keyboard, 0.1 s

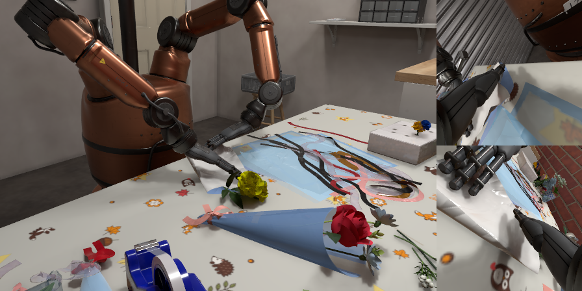R -23 408 819, 1 100 0, 100 -1 7, 25, tips 47 87 62, 23 121 81, 4 129 85, -15 122 82. L 28 403 976, -10 99 -4, 92 11 37, 25, tips 46 -87 62, 22 -120 81, 4 -129 86, -14 -122 82. Camera 1148, 0 35 94, 100 -1 0

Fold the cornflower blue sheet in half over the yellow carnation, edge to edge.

R> x1 L> a2 f2 s2 x1
